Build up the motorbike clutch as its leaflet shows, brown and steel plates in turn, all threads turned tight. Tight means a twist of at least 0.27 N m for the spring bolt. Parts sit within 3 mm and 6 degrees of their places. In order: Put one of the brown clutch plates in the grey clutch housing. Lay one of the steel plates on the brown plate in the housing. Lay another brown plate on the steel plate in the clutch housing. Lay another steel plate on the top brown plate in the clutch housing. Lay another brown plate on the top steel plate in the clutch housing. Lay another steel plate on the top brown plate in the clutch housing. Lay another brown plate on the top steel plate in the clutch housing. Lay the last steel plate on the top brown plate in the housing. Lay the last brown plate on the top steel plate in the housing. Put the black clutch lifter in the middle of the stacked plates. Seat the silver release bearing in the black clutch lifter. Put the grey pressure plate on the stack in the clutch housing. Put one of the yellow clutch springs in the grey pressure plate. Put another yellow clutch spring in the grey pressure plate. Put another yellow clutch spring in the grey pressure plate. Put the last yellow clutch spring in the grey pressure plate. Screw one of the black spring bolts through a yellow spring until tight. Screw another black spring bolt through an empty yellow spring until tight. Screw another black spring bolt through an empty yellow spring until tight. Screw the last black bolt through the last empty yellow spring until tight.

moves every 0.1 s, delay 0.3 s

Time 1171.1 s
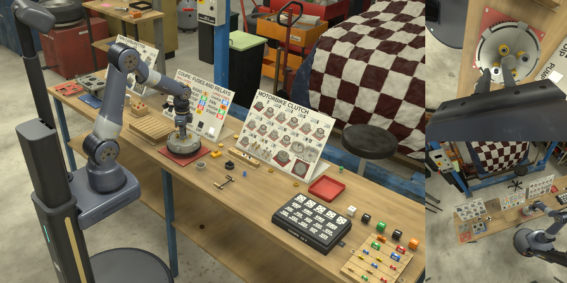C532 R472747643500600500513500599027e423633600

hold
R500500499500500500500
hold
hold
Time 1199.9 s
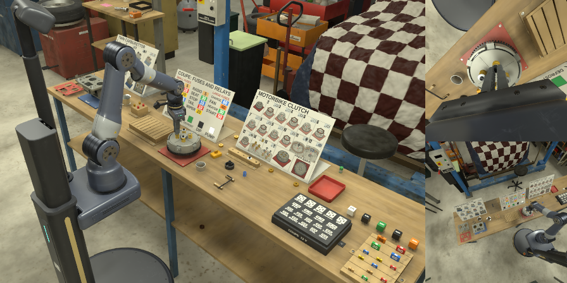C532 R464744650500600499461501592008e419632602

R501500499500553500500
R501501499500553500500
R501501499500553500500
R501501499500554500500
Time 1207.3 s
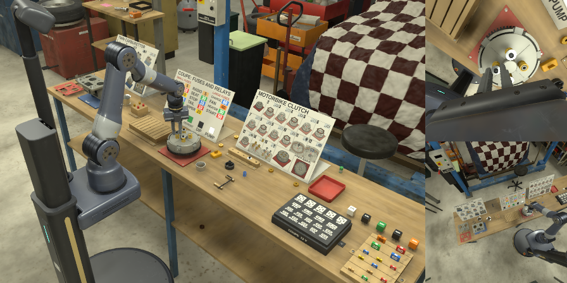C532 R464747650500600499599500516019e420633603

R502500499500554499500
R502500499500555499500
R502500499500554500500
R502500499500554499500
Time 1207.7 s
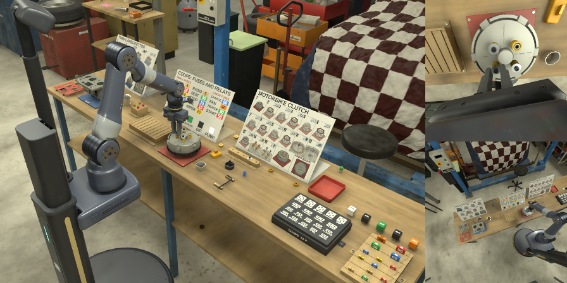C532 R464747650500600499579499438019e420633603

R502500499500554499500
R502500499500554499500
R502500498500554499500
R502500498500555499500
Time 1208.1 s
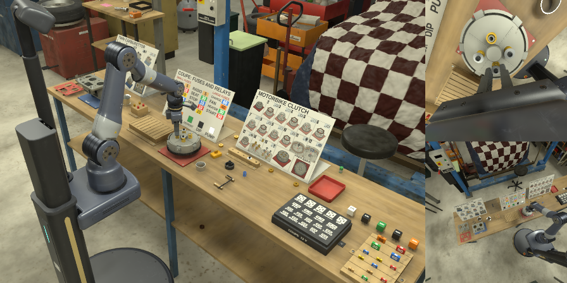C532 R464747650500600499507499400019e420633603

R502500498500555500500
R502500498500553500500
R502500498500553499500
R501500498500555499500
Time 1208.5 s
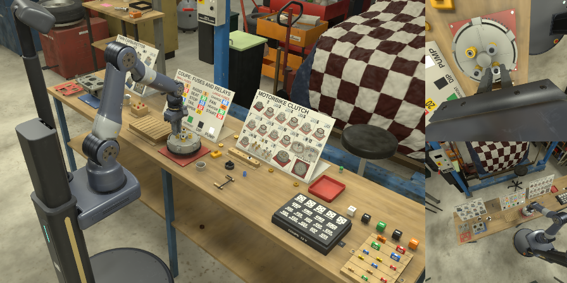C532 R464747650500600499431500428019e420633603

R501500498500555500500
R501500498500550500510
R501500498499532499508
R501500498499508499500
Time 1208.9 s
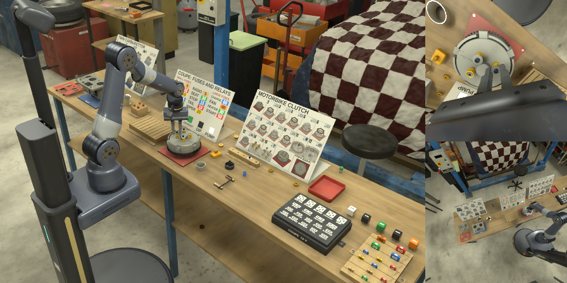C532 R464747650500600500400500502019e420633603

R500500500500480500500
R500500500500457500500
R500499499500448500500
R500499499500445500500
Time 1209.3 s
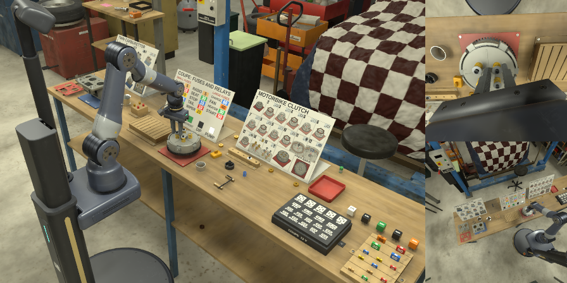C532 R464747650501600499412501548027e420633603

R500499499500446500500
R500500499500446500500
R500500499500446500500
R500500499500446500500
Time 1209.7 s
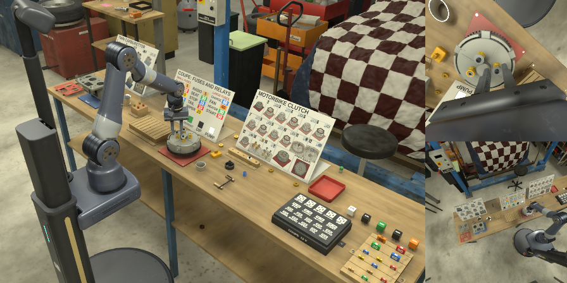C532 R464747650501600499403500476027e420633603

R500499499500446500500
R500499499500446500500
R499499500499446500500
R499500500499446500500
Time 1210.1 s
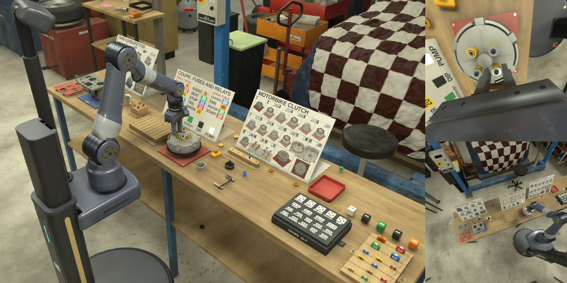C532 R465747650501600499452500412027e420633603

R500500499500446500500
R501500499500446501500
R500499499500446500500
R500499499500446500500
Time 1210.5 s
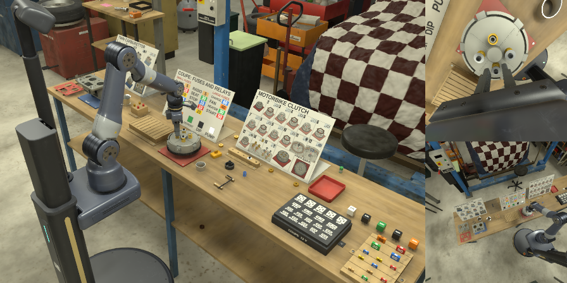C532 R464747650501600499532499405027e420633603

R500499499500446500500
R500500500500446500500
R500500500500446500500
R500499499500446500500
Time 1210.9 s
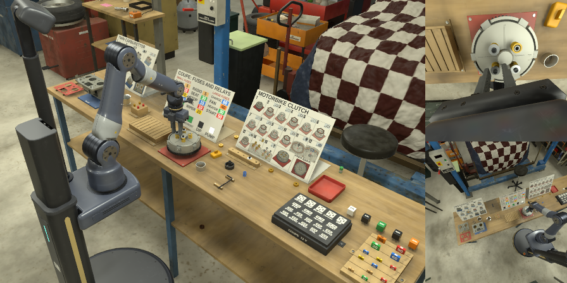C532 R464747650500600499591499459027e420633603

R500499499500445500500
R500499499500447500500
R500500499500446500500
R500500499500445500500
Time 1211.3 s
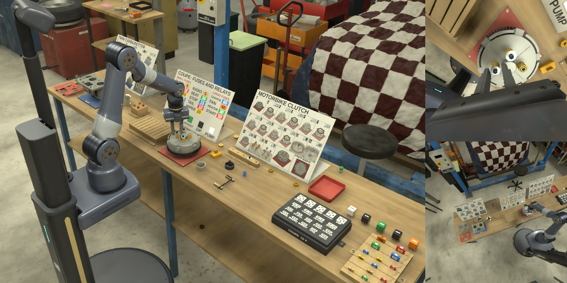C532 R464747650500600499595500530027e420633603

R499500500500445500500
R499499500500446500500
R500499499500446500500
R500499499500450500473
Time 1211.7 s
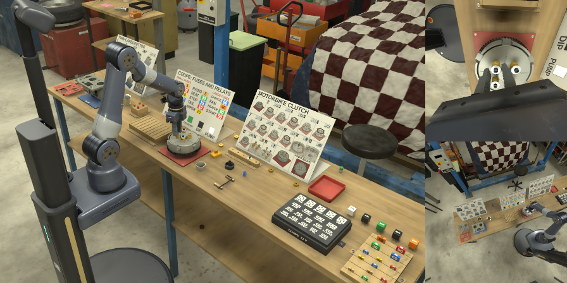C532 R465747650500600499533501595027e420633603

R500500499501468500500
R500500499501488500500
hold
hold
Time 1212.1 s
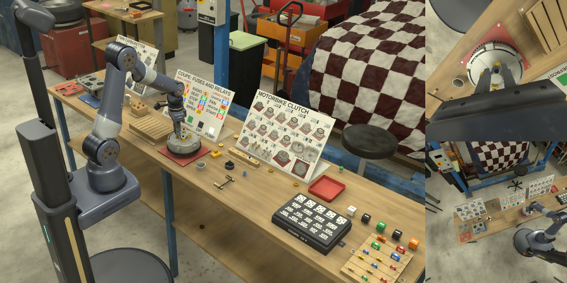C532 R464747650500600499463501593027e420633603

hold
hold
R500500498500523500500
R500500498500546500500
R500500498500554500500
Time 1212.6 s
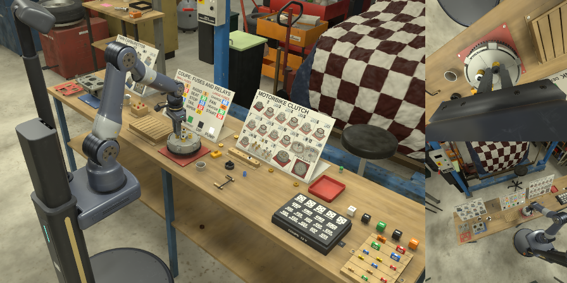C532 R464747651500600500445501584019e420633603

R500500498500555500500
R500500498500555500500
R500500499500555500500
R501500499500553500500
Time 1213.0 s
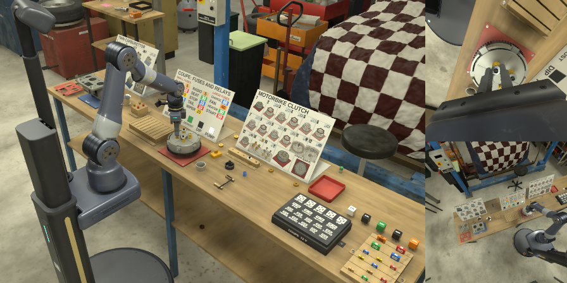C532 R464747650500600499506501600019e420633603

R501500499500554500500
R501500499500554500500
R501500499500554500500
R501500499500554500500
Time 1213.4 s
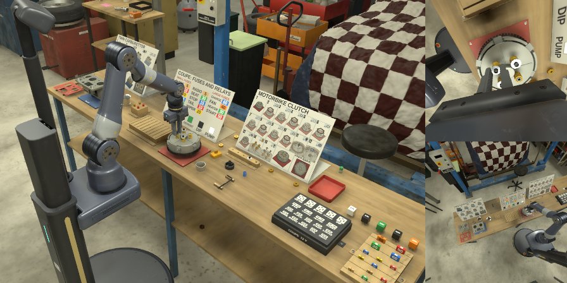C532 R464747650500600499578500562019e420633603

R501500499500554500500
R501500499500554499500
R501500499500554499500
R502500499500554500500
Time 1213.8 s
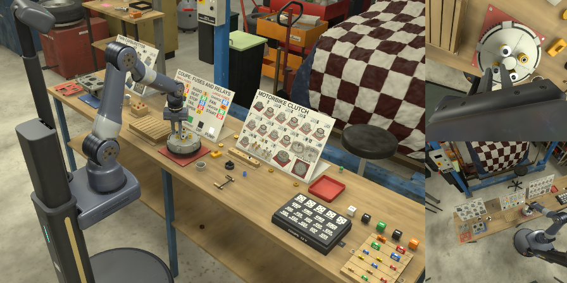C532 R464747650500600499599500484019e420633603

R502500499500554500500
R502500499500554499500
R502500499500554499500
R502500499500554499500
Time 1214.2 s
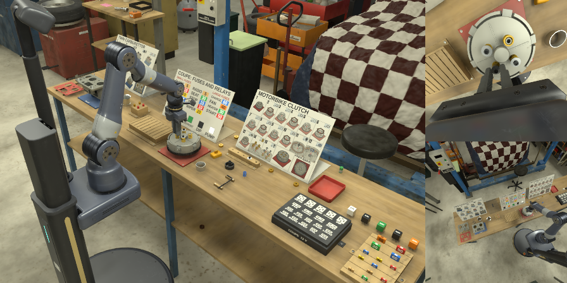C532 R464747650500600499555499417019e420633603

R502500499500554500500
R502500498500554500500
R502500498500554499500
R502500498499554499500
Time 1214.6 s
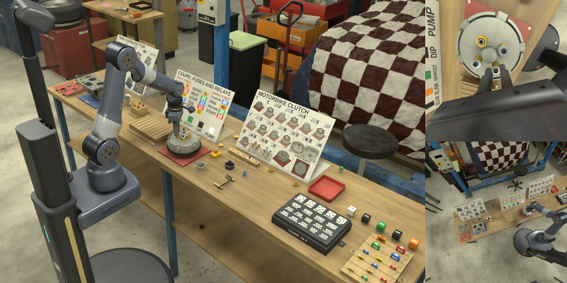C532 R464747650500600499476499403019e420633603

R502500498499554500500
R502500498500554500500
R502500498500555499500
R501500498500554499500
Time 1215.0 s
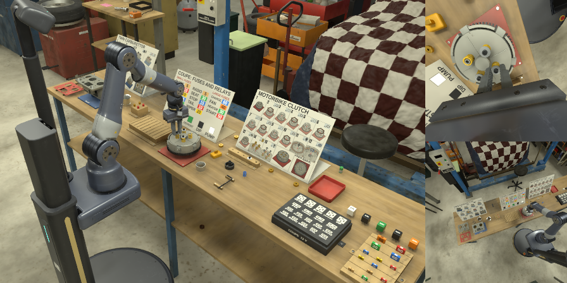C532 R464747651500600499413499452019e420633603

R501500498500550500510
R501500498499532500508
R501500499499509500500
R500500499500480500500
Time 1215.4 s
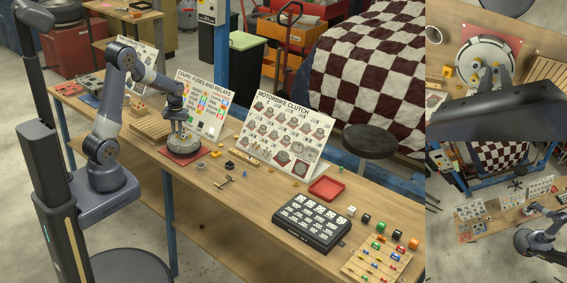C532 R464747651500600500405500531021e420633603

R500499499500457500500
R500499499500447500500
R500500500501445500500
R500500499501446500500
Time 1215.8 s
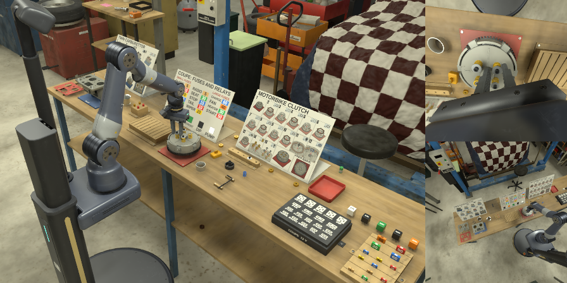C532 R465747650500600499404500528027e421633604

R500499499500446500500
R499499499500445500500
R499500500500446500500
R500500499500446500500
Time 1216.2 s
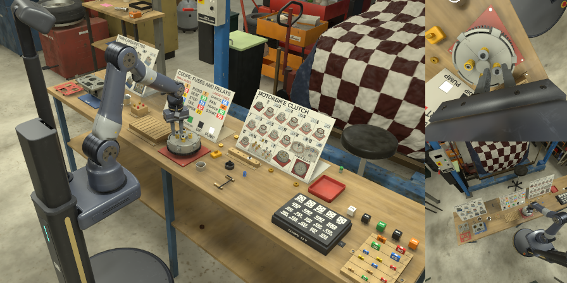C532 R465747650500600499410500457027e421633603

R500500499500446500500
R500499499500446500500
R500499499500446500500
R500500499500446500500
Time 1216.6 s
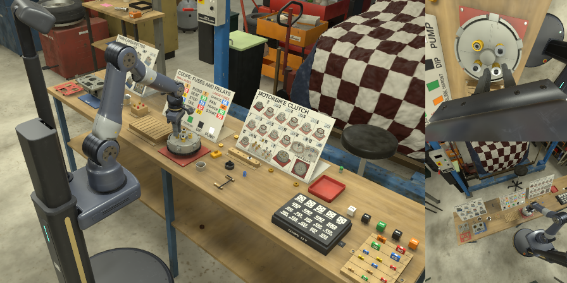C532 R464747650500600499481499402027e420633603

R500500499500446500500
R500499500500446500500
R500499500500446500500
R500500499500446500500
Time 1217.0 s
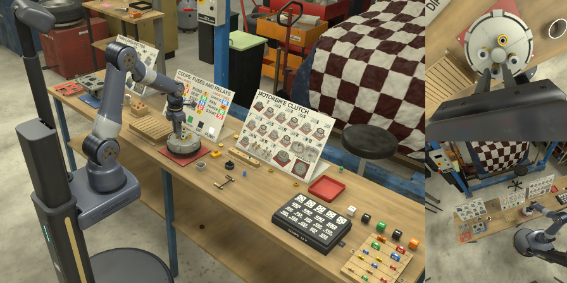C532 R464747650500600499559499419027e420633603

R500500499500446500500
R500500499500446500500
R500499499500446500500
R500499499500445499500
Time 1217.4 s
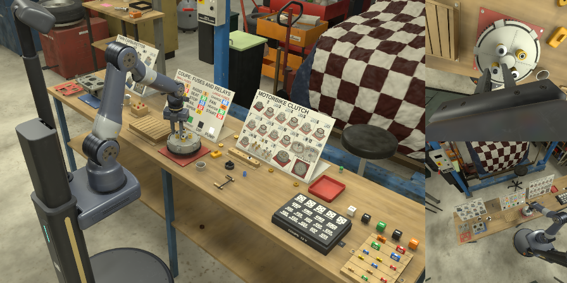C532 R464747650500600499598500479027e421633603

R500499500500446499500
R499500500500446500500
R500500499500446500500
R500500499500446500500
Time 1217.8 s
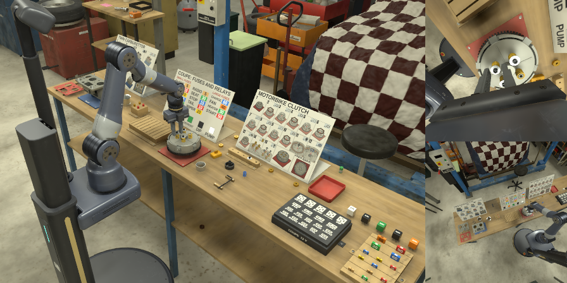C532 R465747650500600499582500558027e420633603

R500499499500446500500
R500499499500446500500
R500499499500450500473
R500500499500468500500
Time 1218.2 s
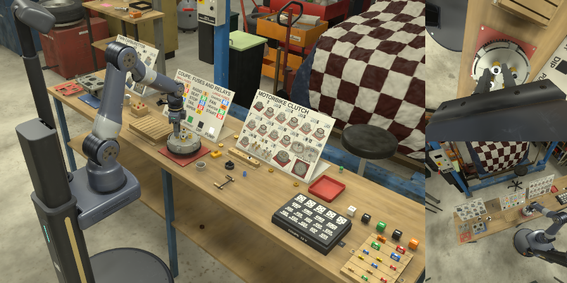C532 R464747650500600499502501600027e420633603

R500500499500488500500
R500500498500497500500
hold
hold
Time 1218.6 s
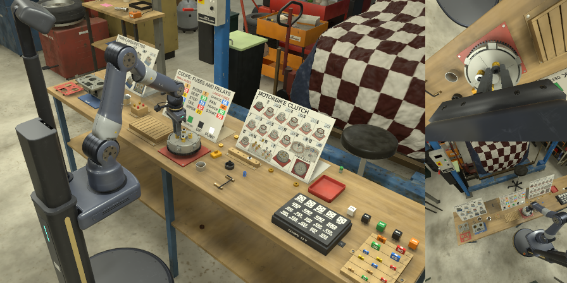C532 R464747651500600499446501584020e420633603

R500500498500524500500
R500500498500547500500
R500500498500554500500
R500500498500555500500
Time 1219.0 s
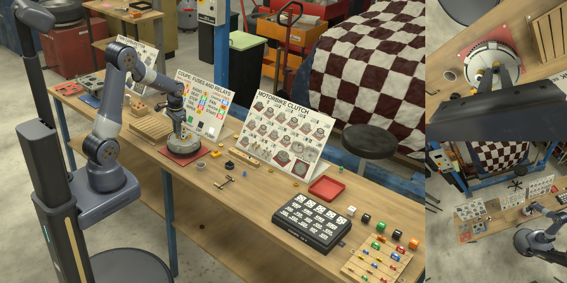C532 R464747651500600499448501586020e420633603

R500500498500555500500
R500500499500554500500
R500500499500554500500
R500500499500554500500
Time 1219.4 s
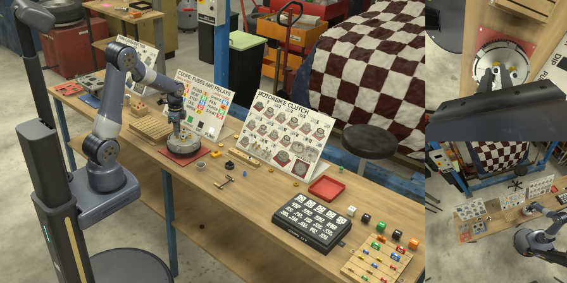C532 R464747650500600499518500598020e420633603

R500500499500554500500
R501500500500554500500
R501500500500555500500
R501500500501554500500
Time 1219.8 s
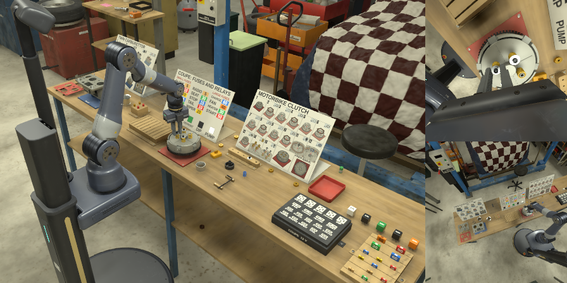C532 R464747650500600499589500545020e420633603

R501500500501554499500
R502500500500555499500
R502500500500553500500
R502500499500554500500
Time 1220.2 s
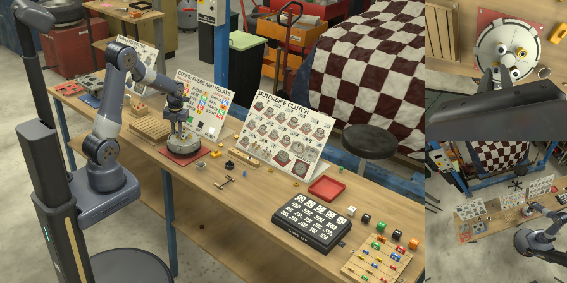C532 R464747650500600499593500464020e420633603

R502500499500555499500
R502500499500554499500
R502500499500554499500
R503500499500554499500
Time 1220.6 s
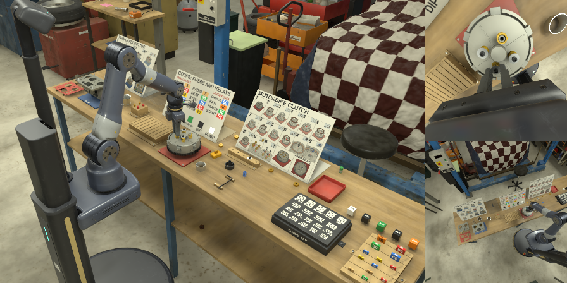C532 R464747650500600499546499411020e420633604

R503500498500554499500
R503500498500554499500
R502500498500554499500
R502500498500555500500
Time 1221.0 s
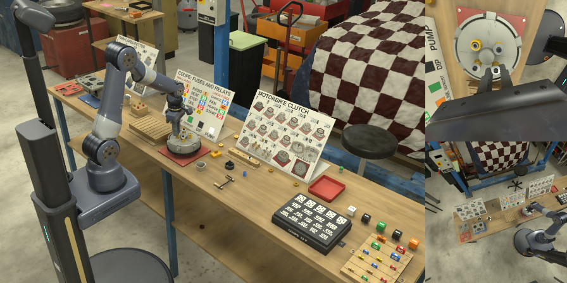C532 R464747651500600499466499406020e420633604

R502500497499554500500
R502500497499554500500
R502500497499554499500
R501500497499550499510
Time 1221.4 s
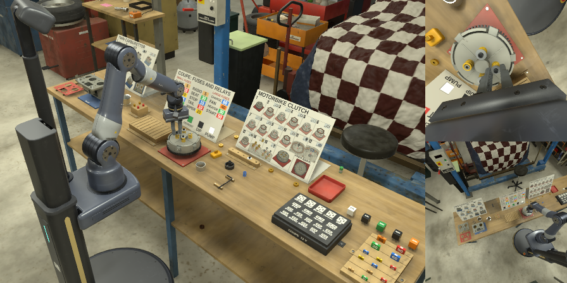C532 R464747651500600500404500472020e420633603

R501500497500531500508
R501500498500509500500
R500500499500481500500
R499500500500458500500
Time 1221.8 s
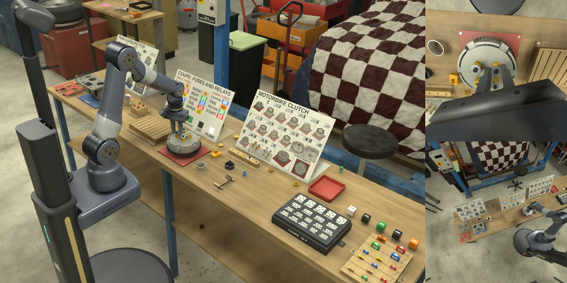C532 R464747650500600499411501545028e421633604

R500499500500449500500
R500499500500447500500
R500500499500448500500
R500500499500448500500
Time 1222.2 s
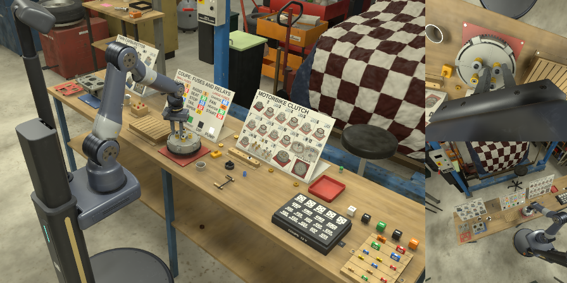C532 R464747650500600499400500509028e421633604

R500500499500448500500
R500499499500448500500
R500499499500447500500
R500499499500448500500
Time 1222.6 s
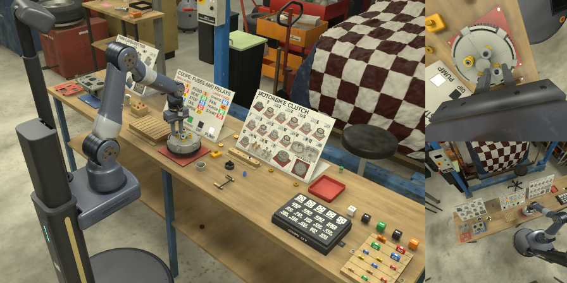C532 R464747650500600499424500435028e421633604

R500500499500448500500
R500500500500448500500
R499500500500448500500
R499499499500448500500
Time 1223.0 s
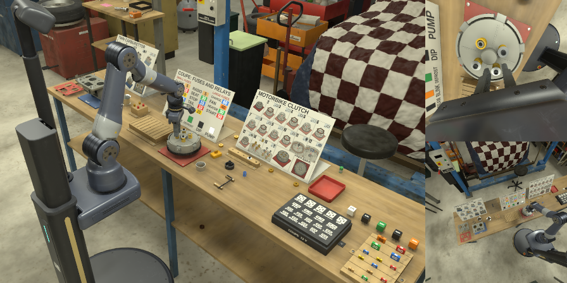C532 R465747650501600499494499400028e421633604

R500499499500448500500
R500500499500447500500
R500500499500448500500
R500500499499448500500
